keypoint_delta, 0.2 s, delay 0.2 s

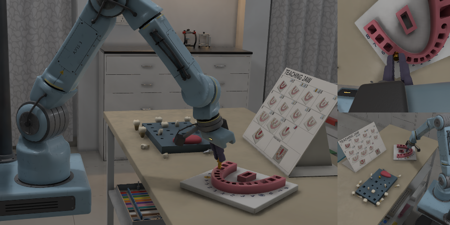R 148 408 1258, 30 94 16, 47 0 -88, 11. Base. Camera 494, 1 23 97, 100 -3 0

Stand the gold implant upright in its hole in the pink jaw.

R496509501503499497499499505 B500500500
